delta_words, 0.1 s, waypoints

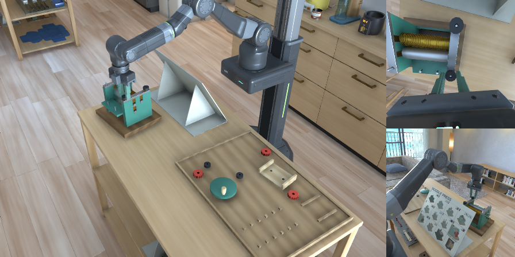R -288 888 1330, 0 100 0, 79 0 -61, 27. Base. Camera 1073, 0 63 78, 100 0 0

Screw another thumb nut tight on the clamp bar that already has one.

R right 0 tipleft 1 open 8 B500499500
